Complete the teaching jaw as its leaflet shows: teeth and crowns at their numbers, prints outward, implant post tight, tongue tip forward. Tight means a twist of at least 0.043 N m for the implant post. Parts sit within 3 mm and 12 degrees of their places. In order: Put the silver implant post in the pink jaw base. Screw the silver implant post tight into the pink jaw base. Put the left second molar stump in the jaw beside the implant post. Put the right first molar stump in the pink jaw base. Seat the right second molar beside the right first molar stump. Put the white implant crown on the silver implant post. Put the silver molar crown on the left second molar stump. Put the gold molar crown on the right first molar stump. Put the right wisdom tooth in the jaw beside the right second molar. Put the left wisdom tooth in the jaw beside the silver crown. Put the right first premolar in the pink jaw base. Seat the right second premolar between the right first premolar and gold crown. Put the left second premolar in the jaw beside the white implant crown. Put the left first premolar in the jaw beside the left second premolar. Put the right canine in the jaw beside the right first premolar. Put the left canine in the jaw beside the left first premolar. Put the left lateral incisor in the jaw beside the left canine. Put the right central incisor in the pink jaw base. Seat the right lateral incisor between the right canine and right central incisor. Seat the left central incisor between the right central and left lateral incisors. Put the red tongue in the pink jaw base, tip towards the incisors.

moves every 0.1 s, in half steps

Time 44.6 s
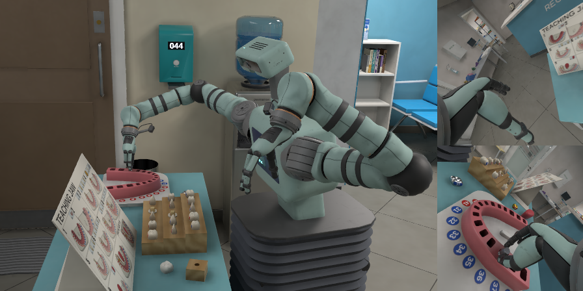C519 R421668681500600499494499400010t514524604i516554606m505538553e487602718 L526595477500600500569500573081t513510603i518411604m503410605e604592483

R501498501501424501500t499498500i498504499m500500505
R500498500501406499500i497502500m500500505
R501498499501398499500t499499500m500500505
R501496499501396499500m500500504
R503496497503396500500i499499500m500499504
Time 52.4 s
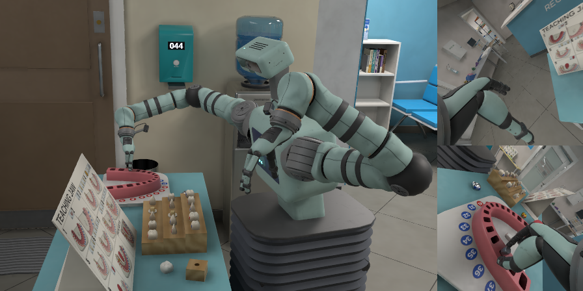C519 R421669681500600499523500403014t514521604i513558605m506538555e482606715 L526595477500600500569500573081t513510603i518411604m503410605e604592483

R503496497503400500500t499500500m500500505
R503494497503398500500m500500505
R501494499501396499500m500499503
R501494499501396499500m500499503
R501496499501396501500
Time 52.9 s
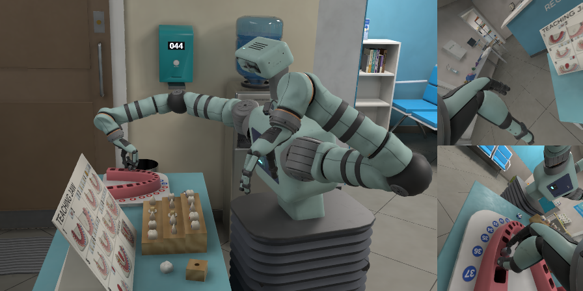C519 R421669681500600499593500464013t513521604i513558605m506537561e467607697 L525596477500600500569500573081t513510603i518411604m503410605e604592483

R501496499501396501500
R503496500503396500500
R504496501503396500500
R503496500501396501500
R503496500501396501500
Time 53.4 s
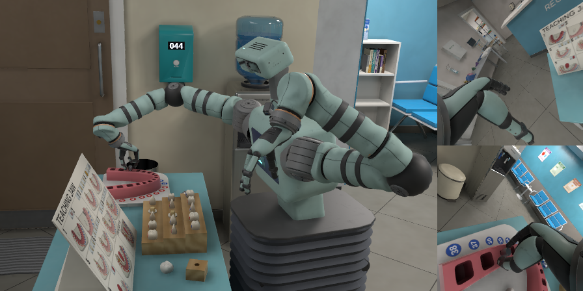C519 R421669681500600499581501558013t513521604i513558605m506536562e465598692 L525596477500600500569500573081t513510603i518411604m503410605e604592483

R501496501500398500500
R501498501500398500500
R501498501500398500500
R501496501500400500500
R501496501500400500500
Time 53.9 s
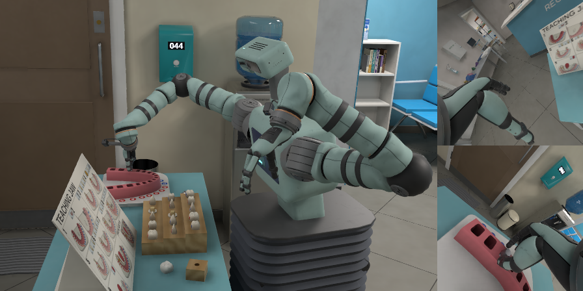C519 R421669681500600500495500600013t513521604i513558605m506536562e472591701 L525596477500600500569500573081t513510603i518411604m503410605e604592483

R503498500500400500500
R503498500499398501500
R501498501499398501500
R502498504499400501500
R502496504497404500500
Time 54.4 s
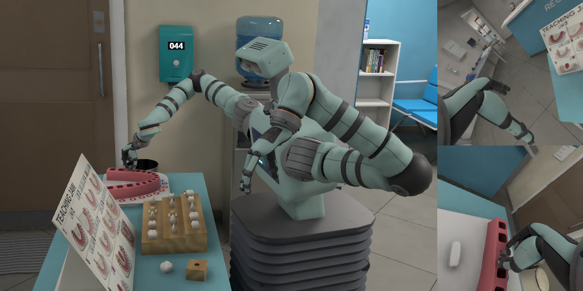C519 R421669680500600501414500551013t513521604i513558605m506536562e487590716 L526596477500600500569500573081t513510603i518411604m503410605e604592483

R502496504497428500500
R500496503499456501500
R500498503499478501500
hold
R501496501
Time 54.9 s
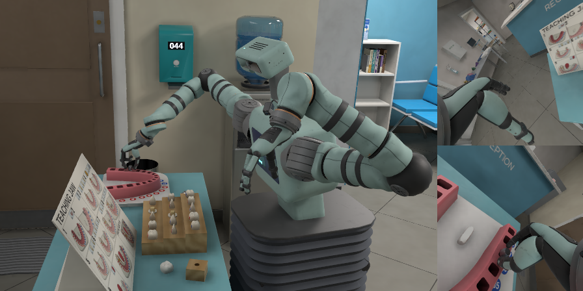C519 R421669681500600500401500514013t513521604i513558605m506536562e495590720 L525596477500600500569500573081t513510603i518411604m503410605e604592483

hold
Rt500502500i500498500
Rt500505500i500496500
Ri500496500
Ri500495500
Rt499499500i500495500
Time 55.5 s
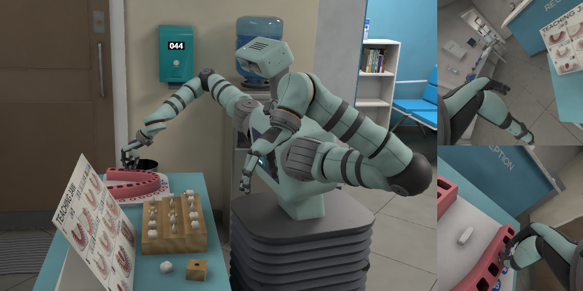C519 R421669681500600500401500514008t513525605i513554605m506536562e495590721 L525596477500600500569500573081t513510603i518411604m503410605e604592483

Ri500495500
Rt500499500i501495500
Rt501506498i501495498
Rt501513497i502490496m500500498
Rt501517495i502485494m500500497
R503496500500504500500
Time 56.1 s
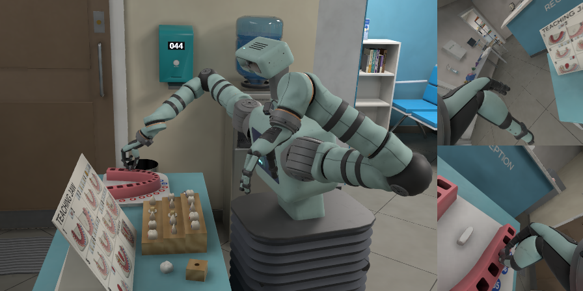C519 R421669681500600500401500515005t513526604i513550605m506536560e495590721 L525596477500600500569500573081t513510603i518411604m503410605e604592483

R501498501500526500500i503485494m500500497
R500498500500552500500m500500497e466494478
R501498499499576499500
R501498499501594499500
R500498500501602499500t504516495m500500497
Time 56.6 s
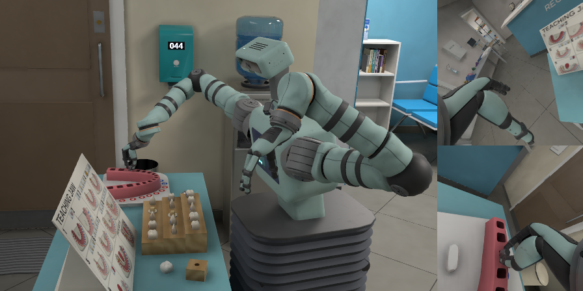C519 R421669681500600499430501571004t510526604i515549605m506537557e485589714 L525596477500600500569500573081t513510603i518411604m503410605e604592483

R500498500501604499500
R503498500503604500500
R501498499503604500500t506516495m500500498
R500498500501604499500
R500496500500602500500
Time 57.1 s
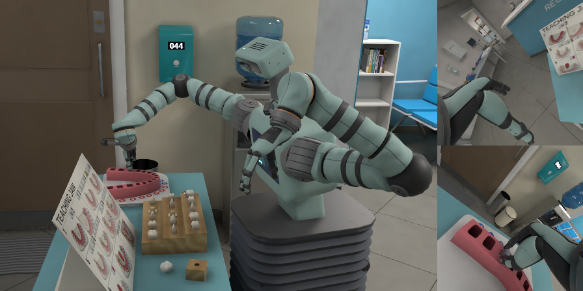C519 R421669681501600500522500598004t510526604i515549605m506537554e470592699 L526596477500600500569500573081t513510603i518411604m503410605e604592483

R500498500500602500500t507516495m500501499
R500498500500604500500
R500498500500604500500
R499498501500602500500
R499498501500602500500
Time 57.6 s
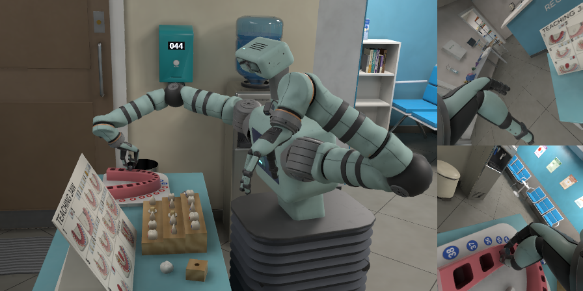C519 R421669680500600499593500536004t512527604i515551605m506538553e464600692 L526596477500600500569500573081t513510603i518411604m503410605e604592483

R499498501500604500500
R499498501500604500500
R500498503500602500500
R500498506500604500500
R500498506500604500500
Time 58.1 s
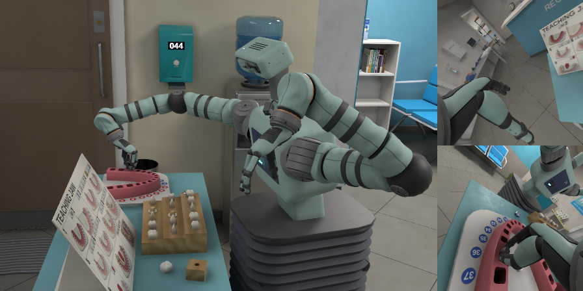C519 R421669680501600500582499442004t514528604i515551605m506538553e468607699 L525596477500600500569500573081t513510603i518411604m503410605e604592483

R502498504499604501500
R502498504499604501500e561494567
R502496504499604501500
R502496504499600501500
R503496503499576501500
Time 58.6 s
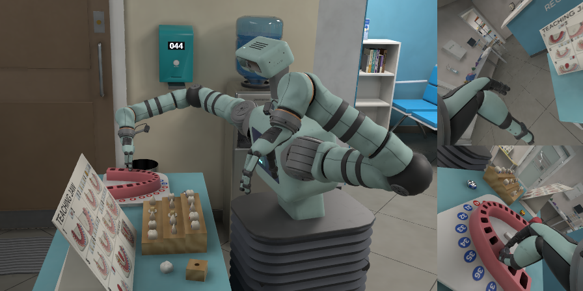C519 R421669680501600500502500400004t514528604i515551605m506538553e484605716 L526596477500600500569500573081t513510603i518411604m503410605e604592483

R503496503499548501500
R501496501499524501500
R501496501499508501500
R501496501499502501500
hold
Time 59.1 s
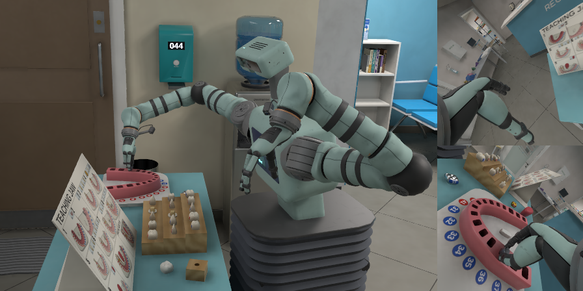C519 R421669680500600500486500401004t514528604i515551605m506538553e488603719 L525596477500600500569500573081t513510603i518411604m503410605e604592483

Rt502510497i500488496
Rt501504499i500496499
R504496501500498500500t500499500i501500500
Rt499499500i501501500
Rt500498500i501501500
Rt500498500i500502500
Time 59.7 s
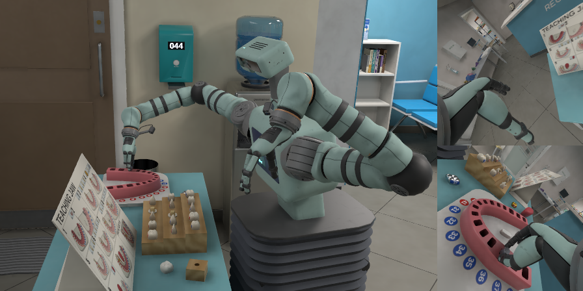C519 R421669681500600499487500401007t514526604i514553606m506538553e488603719 L525596477500600500569500573081t513510603i518411604m503410605e604592483

R501498501500496500500t500496500i500503500
R501498501500476500500
R501496499501450501500m500500501
R501498499501424501500t499499500i499501500m500499505
R501498499500404500500t499499500m500498506
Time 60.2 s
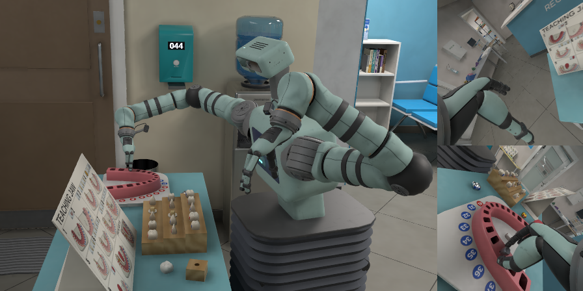C519 R421669681500600500522500403012t514522604i514556606m506537554e482607715 L526595477500600500569500573081t513510603i518411604m503410605e604591483

R501498499500396500500m500499506
R501496499501396499500t499499500m499500505
R503496500503396500500i499501499
R503496497501400501500
R503496497503424500500i499501500
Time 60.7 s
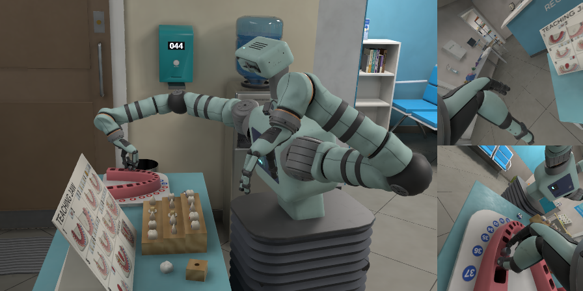C519 R421669681500600499593500464013t513521604i513557605m505536561e467607698 L525596477500600500569500573081t513510603i518411604m503410605e604592483

R503496500503452500500m500500501
R503496503501476499500
hold
R501498501i500499500
hold
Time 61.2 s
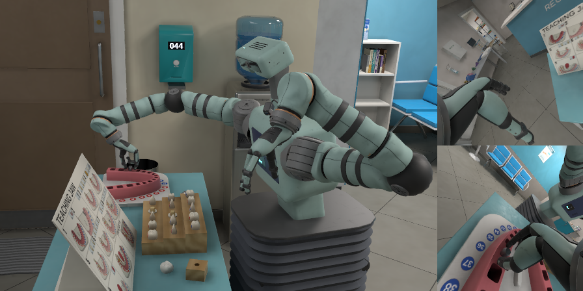C519 R421669681501600500599499486013t513521604i513558606m505536562e465605694 L525596477500600500569500573081t513510603i518411604m503410605e604592483

Rt500503500i500496500
Rt499505500i500494500
Ri500494500
Rt500504500i501493500
Rt500504500i500498499
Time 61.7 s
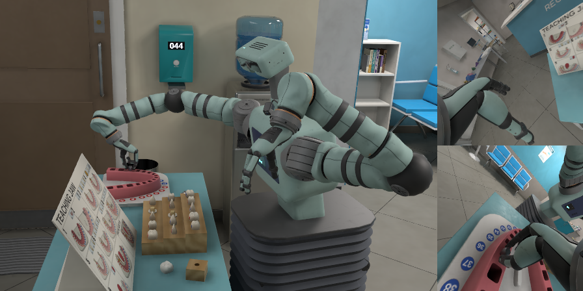C519 R421669681501600500599499486006t512526604i513553606m505536562e465605694 L526596477500600500569500573081t513510603i518411604m503410605e604592483

Rt500504500i500499499
Rt501500500i500495499
Rt501505498i502489497m500500499
Rt501511496i503482495m500500497
Rt501515494i503479492
R501498501500504503500m500500497
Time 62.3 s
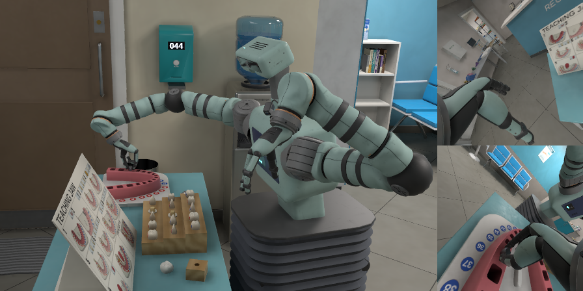C519 R421669681500600500599499485003t513528604i513551606m505536560e465605694 L526596477500600500569500573081t513510603i518411604m503410605e604592483

R500498500500522503500m500500497
R501498499500546500500t501514495
R500498500500570500500m500500497
R500498500499588501500
R501498501499596501500e542508558
